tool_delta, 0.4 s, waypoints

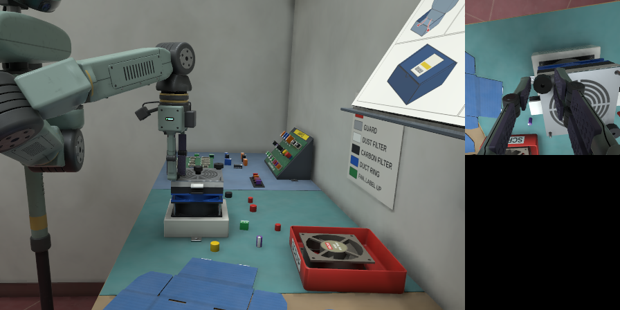R -126 208 801, 0 100 0, 7 0 100, 32. Base. Camera 366, 1 21 98, 100 -3 0

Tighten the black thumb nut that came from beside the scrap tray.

R500500500500500509468 B500500500
